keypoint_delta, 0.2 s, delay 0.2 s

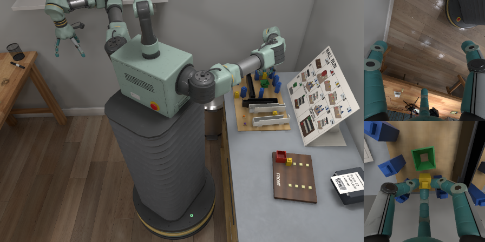R 388 1100 1249, 0 100 0, -84 0 55, 13, tips 0 -18 146, 16 11 146, -6 3 145. L -642 891 1270, 0 100 0, 81 0 -58, 142, tips 0 82 147, 71 -41 147, -71 -41 147. Base. Camera 1170, -5 77 64, 100 7 0

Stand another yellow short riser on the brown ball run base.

R503451422488501506511500492t500510495i489491493m509496495 L500500499500500501500499501
